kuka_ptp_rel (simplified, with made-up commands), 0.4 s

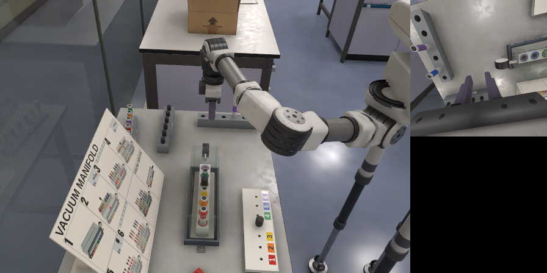R joints -34 104 83 101 75 94 111, 712 -154 162, 0 0 -100, -1 100 0, 28. Torso joints 577. Base. Camera 724 775 827, 1 -77 -64, -100 -3 3

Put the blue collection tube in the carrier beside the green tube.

PTP_REL {A1 13.01, A2 -0.28, A3 3.26, A4 -6.55, A5 1.14, A6 -1.24, A7 -5.86}
